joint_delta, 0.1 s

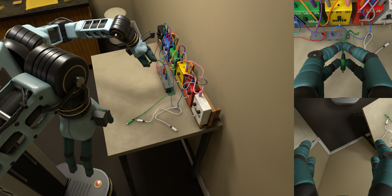R joints 123 21 -92 92 121 -98 -18, 410 -31 445, 0 0 -100, 0 100 0, 112, tips 19 -66 131, 19 66 131, -19 66 131, -19 -66 131. L joints -30 58 38 123 -129 81 -54, 422 494 228, 46 21 -86, 43 -90 1, 0, tips 19 5 131, 19 -5 132, -19 -10 130, -19 11 130. Torso joints 757. Base. Camera 601 -224 888, -17 60 -78, 97 23 -4

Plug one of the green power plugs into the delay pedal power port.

L460413564475466354353500t500485492i500526484m500520489r500479489 B500500500
